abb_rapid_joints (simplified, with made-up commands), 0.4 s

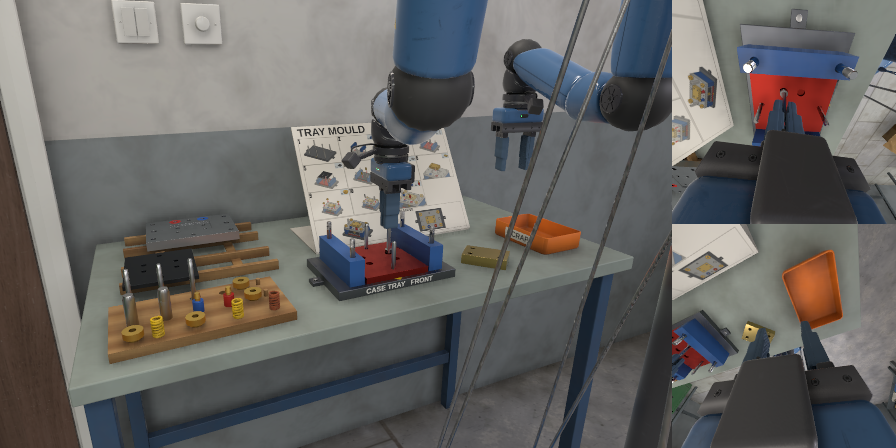R joints 28 -6 114 0 -109 0, 355 -361 186, -1 0 -100, -47 -88 0, 47. L joints -37 14 75 0 -89 -75, 428 -51 100, 0 0 -100, -93 38 0, 7. Torso joints 845. Base. Camera -195 578 384, 75 -59 -31, -62 -78 -1
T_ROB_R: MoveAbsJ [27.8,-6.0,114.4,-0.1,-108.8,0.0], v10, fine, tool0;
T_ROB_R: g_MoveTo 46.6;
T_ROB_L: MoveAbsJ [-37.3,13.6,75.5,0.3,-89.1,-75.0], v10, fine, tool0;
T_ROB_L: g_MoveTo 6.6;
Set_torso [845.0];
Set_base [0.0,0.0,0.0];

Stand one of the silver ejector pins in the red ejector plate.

T_ROB_L: MoveAbsJ [-37.3,13.9,73.3,0.2,-87.1,-75.0], v30, fine, tool0;
T_ROB_L: g_MoveTo 0.0;
Set_base [0.1,0.1,0.0];
